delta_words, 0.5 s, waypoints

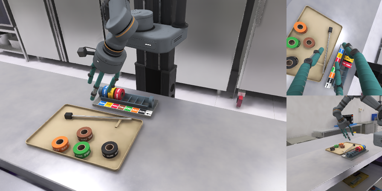R -189 443 690, -42 88 23, -65 -46 60, 77. Base. Camera 592, -2 57 82, 100 3 0

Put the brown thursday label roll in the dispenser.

R left 50 down 40 near 70 tipnear 19 cw 11 tipright 24 B500500501
